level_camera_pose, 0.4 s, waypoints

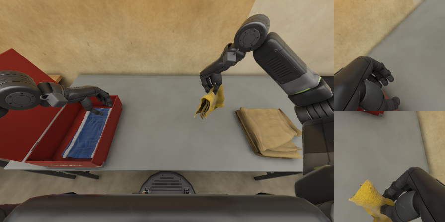R 184 328 353, 25 95 -19, -75 31 58, 5, tips 13 29 125, 22 49 125, 4 50 127, -13 48 122, -27 49 109. L -256 358 285, 20 98 1, -41 9 -91, 32, tips 15 -23 124, 21 -70 126, 4 -70 125, -13 -70 122, -28 -72 110. Base. Head 0 52. Camera 601, 0 80 60, 100 0 0
R546582338525595481425531558005t500500500i500500500m500500500r500500500l500500500 L436590321520598501459509409032t500500500i500500500m500500500r500500500l500500500 B500500500 E500500

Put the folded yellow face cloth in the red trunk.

R546582338523595481428530562001t508546477i496476487m500487492r500499499 L436590321519598501460509409032t500501500i500499500
